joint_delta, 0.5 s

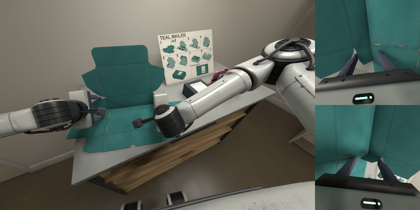R joints 99 23 -113 128 -146 89 24, 494 -72 51, 80 -1 -61, 61 0 80, 82. L joints 84 55 -95 127 -145 73 -8, 540 204 48, 73 0 -68, -68 0 -73, 77. Torso joints 251. Base. Head -10 46. Camera 146 -15 421, 69 -12 -72, -17 -98 0

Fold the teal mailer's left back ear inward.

R490500494487502483498502 L514499508504544517484512 T498 B500500500 E501500
